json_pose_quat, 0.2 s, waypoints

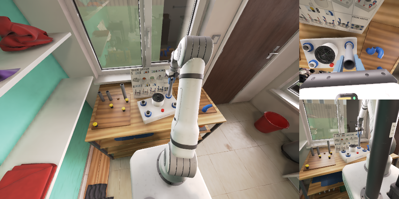R 623 -181 247, 1 0 -100, 21 -98 0, 31. Base. Head -12 49. Camera 0 134 790, 65 -13 -75, -20 -98 0
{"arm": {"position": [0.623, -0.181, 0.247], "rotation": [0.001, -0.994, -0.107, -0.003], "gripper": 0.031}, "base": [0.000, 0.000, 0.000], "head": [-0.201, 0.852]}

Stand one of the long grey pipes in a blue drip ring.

{"arm": {"position": [0.623, -0.181, 0.241], "gripper": 0.019}}
